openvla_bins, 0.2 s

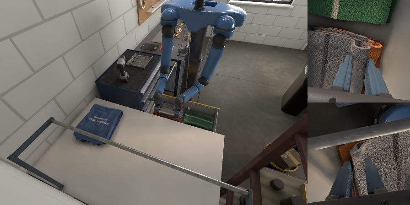R 50 79 1496, 7 58 82, 35 -78 52, 26. L 227 121 1452, 7 58 81, -35 78 -52, 26. Base. Camera 1902, -2 -68 -74

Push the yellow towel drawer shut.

127 131 126 126 127 129 70 126 132 125 126 127 129 70 128 128 128
